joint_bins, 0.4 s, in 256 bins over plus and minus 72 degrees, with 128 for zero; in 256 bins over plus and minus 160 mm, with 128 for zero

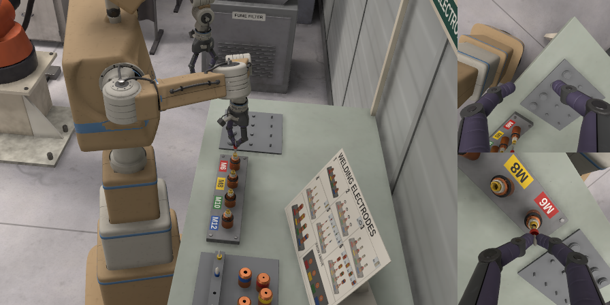R joints 90 -9 -112 72 -69 7 52, 376 -29 137, -1 0 -100, -50 87 0, 0, tips 0 -7 146, 0 9 147. L joints 113 46 -119 128 -71 4 15, 309 300 221, 0 0 -100, 89 45 0, 49, tips 0 33 146, 0 -33 147. Torso joints 656. Base. Camera 69 -1307 1245, 16 73 -66, 98 -18 4

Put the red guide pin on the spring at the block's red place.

126 128 127 125 130 128 126 0 128 128 128 128 128 128 128 128 128 128 128 128 128 100 128 128 128 128 128 128 128 128 128 128
